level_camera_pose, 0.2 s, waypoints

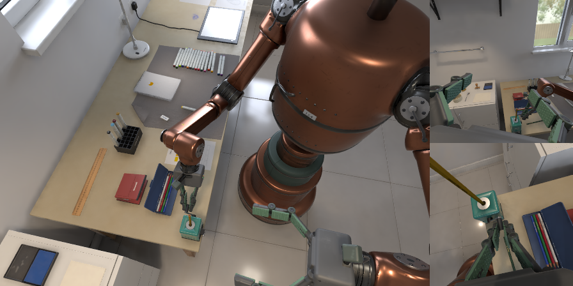R -98 930 269, -8 89 -45, -98 0 19, 12. L 58 512 81, -95 18 27, 32 32 89, 138. Camera 1027, 0 87 50, 100 0 0
R476733317492589455402500519012 L515628270405518527532532589138

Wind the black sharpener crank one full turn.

R475740317491589455402500519002
